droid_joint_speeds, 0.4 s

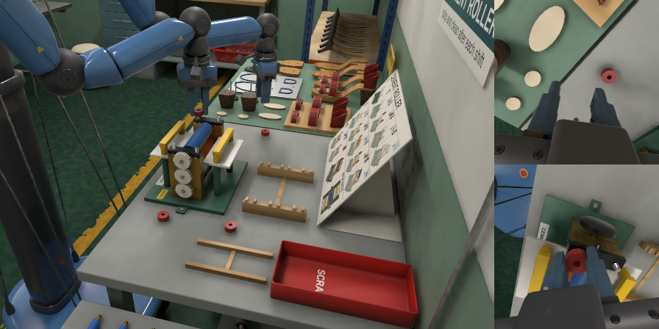R joints -48 20 88 0 -108 -72, 399 136 1013, 0 0 -100, 87 50 0, 25. L joints 25 21 76 0 -97 5, 519 420 952, 0 0 -100, 49 -87 0, 39. Torso joints 834. Base. Camera 745 -787 1467, -18 82 -54, 97 24 3

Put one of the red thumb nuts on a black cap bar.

[0.00, 0.00, -0.02, 0.00, 0.01, 1.70, 0.86, 0.00, 0.00, -0.01, 0.00, 0.00, 0.00, 0.58, 0.000, 0.000, 0.000, 0.000]
